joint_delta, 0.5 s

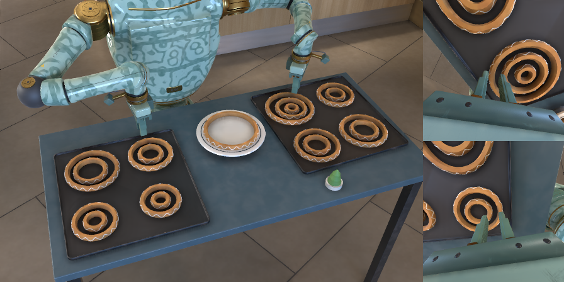R joints 81 48 -78 136 -144 119 130, 370 -166 85, 0 2 -100, -99 -10 0, 24. L joints -43 63 46 137 107 -111 -69, 284 429 48, 1 -2 -100, 77 -64 2, 24. Torso joints 226. Base. Camera 1516 -326 1084, -69 24 -68, 32 95 0

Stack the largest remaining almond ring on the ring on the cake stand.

R407736560514540394502500 L500502500500500500502500
